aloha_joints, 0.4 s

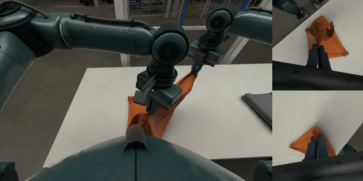R joints 103 51 -97 99 94 -92 -85, 484 -261 1127, 7 -6 -100, -74 -68 -1, 5. L joints 102 5 -89 108 107 -91 56, 290 -49 1127, -6 6 -100, 74 68 -1, 5. Torso joints 497. Base. Head 0 48. Camera 108 0 1423, 67 0 -74, 0 -100 0
[1.783, 0.083, -1.545, 1.890, 1.860, -1.589, 0.980, 0.05, 1.805, 0.893, -1.687, 1.734, 1.637, -1.612, -1.481, 0.04, 0.497, 0.000, 0.000, 0.000, -0.002, 0.839]

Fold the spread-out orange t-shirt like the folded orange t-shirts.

[1.820, 0.089, -1.521, 1.854, 1.930, -1.622, 1.109, 0.06, 1.812, 0.740, -1.653, 1.599, 1.635, -1.627, -1.626, 0.01, 0.497, 0.000, 0.000, 0.000, -0.003, 0.839]
